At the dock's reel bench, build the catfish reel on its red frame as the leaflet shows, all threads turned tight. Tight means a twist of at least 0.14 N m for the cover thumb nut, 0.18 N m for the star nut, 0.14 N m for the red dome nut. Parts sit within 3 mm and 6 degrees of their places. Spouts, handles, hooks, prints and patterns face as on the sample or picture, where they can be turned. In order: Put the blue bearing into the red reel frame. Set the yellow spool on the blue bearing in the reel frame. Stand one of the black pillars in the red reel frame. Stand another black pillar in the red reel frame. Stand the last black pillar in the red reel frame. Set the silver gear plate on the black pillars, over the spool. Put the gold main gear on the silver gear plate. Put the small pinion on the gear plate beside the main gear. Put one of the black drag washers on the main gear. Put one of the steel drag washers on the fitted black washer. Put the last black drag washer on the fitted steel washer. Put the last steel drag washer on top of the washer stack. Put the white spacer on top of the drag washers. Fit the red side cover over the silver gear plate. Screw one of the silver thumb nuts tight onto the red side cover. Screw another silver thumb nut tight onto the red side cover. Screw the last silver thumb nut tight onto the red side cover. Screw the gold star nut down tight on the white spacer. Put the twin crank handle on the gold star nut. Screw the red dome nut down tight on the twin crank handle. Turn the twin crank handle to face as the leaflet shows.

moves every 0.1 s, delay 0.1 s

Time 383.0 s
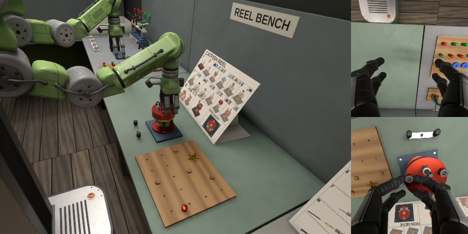C535 R501615425500600500473500596017t518483647i518517647m482516647r482484646e439571383 L427597536500600500457500590108t518562647i518438646m482438647r482562647e385560477

R499500498500502500500t500503500i500497500m500497500r500502500
R499500497500507500500t500504499i500495499m500495499r500504499
R500500495500527500500t500511496i500484494m500485494r500515494e499497498 Le501501501
R500499492500547500500t501518491i500475487m500476488r500524488
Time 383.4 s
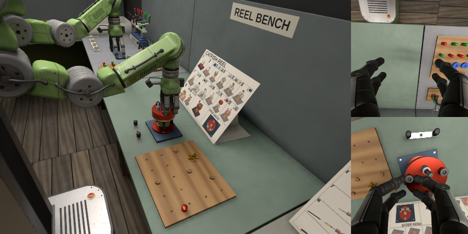C535 R501616425500600500477500597015t518485647i518516647m482514646r482485646e439572383 L427597536500600500457500590108t518562647i518438646m482438647r482562647e385560477

R498499490500556500500
R496499490500558499500t501517493i500477490m500486494r500514494
R494499491500559500500t501515494i500479491m500488495r500512495
R493499492500559500500m500489495
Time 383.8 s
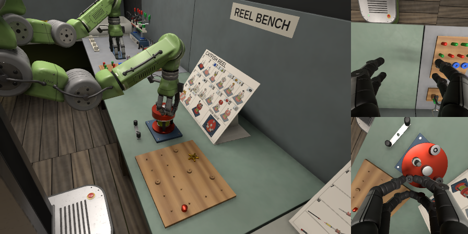C535 R501616422500600500551500586011t518486646i518514646m482505642r482494642e438574381 L427597536500600500457500590108t518562647i518438646m482438647r482562647e385561477

R493499493500558500500t500512495i500481492m500490496r500510496
R492499495501558500500t500510496i500484493m500493497r500507497
R491500496500559500500t500509497i500486495m500495498r500505498
R491500498500555500500t500507497i500488496m500497499r500503499
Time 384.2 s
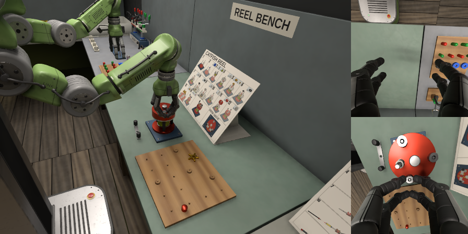C535 R497615420500600500599499517012t518487646i518515646m482505643r482494643e436578380 L427597536500600500457500590108t518562647i518438646m482438647r482562647e385561477

R494500500500534501500t501507497i500490496m500499499r500501499
R498499500500512501500t501505498i500493497m500501500r500499500
R500500500500502500500
R500500500
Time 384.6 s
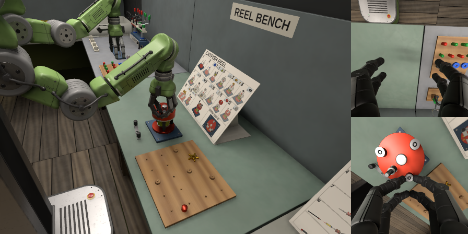C535 R495615419500600500594500466012t518486647i518514646m482507644r482493644e435580379 L427597536500600500457500590108t518562647i518438646m482438647r482562647e385561477

Rt501508497i500491497m500497499r500503499
Rt500507498i500492498
R500499499500498500500t500502499i500497499m500499499r500501499
R501500499500493500500t500499500i500501500m500501500r500499500
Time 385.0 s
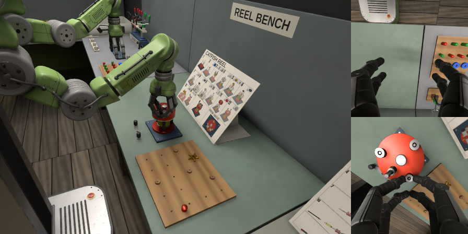C535 R495616420500600500594500465013t518485647i518514646m482506644r482493644e435580379 L427597536500600500457500590108t518562647i518438646m482438647r482562647e385561477

R503500499500477500500t500498500m500502500r500498500
R505500499500461500500t500498500i500502500m500503501r500497501
R507500499500454500500t500498500i500502500
R507500500500452500500m500502500r500498500
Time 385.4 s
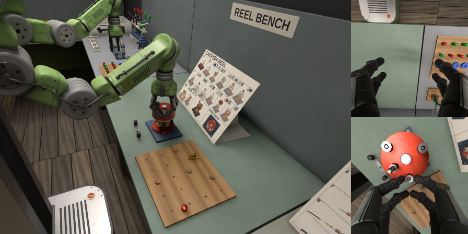C535 R497616420500600500600500497017t518483647i518516646m482508644r482491644e436579380 L427597536500600500457500590108t518562647i518438646m482438647r482562647e385561477

R506499501500451499500i500500499m500502500r500498500
R506499503500451499500i500499500m500503500r500498500
R505500504500452500500m500505501r500496501
R504500504500455500500i500500501
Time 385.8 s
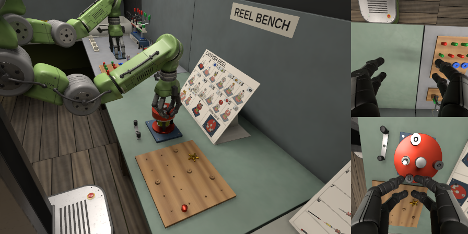C535 R500616421500600500577500564019t518482647i518517646m482511644r482489644e438576381 L427597536500600500457500590108t518562647i518438646m482438647r482562647e385561477

R502499503500472500500m500504502r500496502
R499499501500490500500i500501500
R499500499
Rm500501500
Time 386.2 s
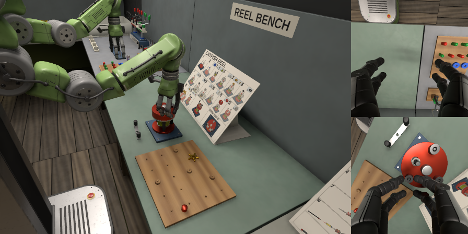C535 R501616422500600500543500590019t518482647i518517647m482516646r482485646e439574382 L427597536500600500457500590108t518562647i518438646m482438647r482562647e385561477

Rt501503499i500497500m500498500r500501500
Rt501506499i500496500m500496500r500504500
Rt500505500
Rt500499500i500501500m500496500r500504500
Ri500501500m500496500r500504500
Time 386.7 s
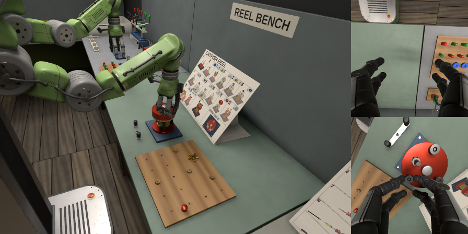C535 R501616422500600500543500590015t519485647i518516647m482513646r482487646e439574382 L427597536500600500457500590108t518562647i518438646m482438647r482562647e385561477

Rm500496501r500504501
Rm500496500r500504500
Rm500495500r500505500
Ri500499500m500498499r500502499
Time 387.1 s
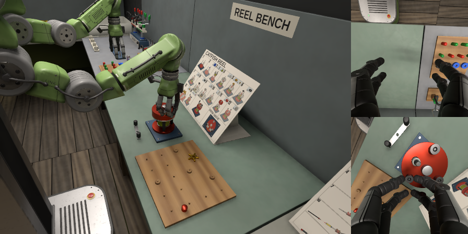C535 R501616422500600500543500590016t518483646i518516646m482509647r482491647e439574382 L427597536500600500457500590108t518562647i518438646m482438647r482562647e385561477

Rt500511496i500485494m500485493r500515493
Rt500521491i500471485m500472483r500527483
Rt500526486i500463477m500465475r500535475
Ri500464478
R499499498501502500500t500525486i500464478m500466475r500534476
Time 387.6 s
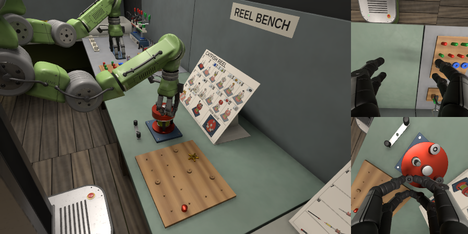C535 R501616422500600500543500590011t518486646i518514645m482505645r482495645e439574382 L427597536500600500457500590108t518562647i518438646m482438647r482562647e385561477

R499499498501505500500m500466476
R499498497500511500500
R498498497500517500500
R498499496500520500500
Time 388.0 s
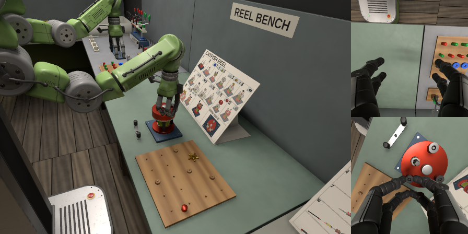C535 R501616422500600500550500586011t518487645i518514645m482505645r482495645e438575381 L427597536500600500457500590108t518562647i518438646m482438647r482562647e385561477

R498499496500520500500
R498499496500520500500
R498499496500520500500
R497499496500520500500
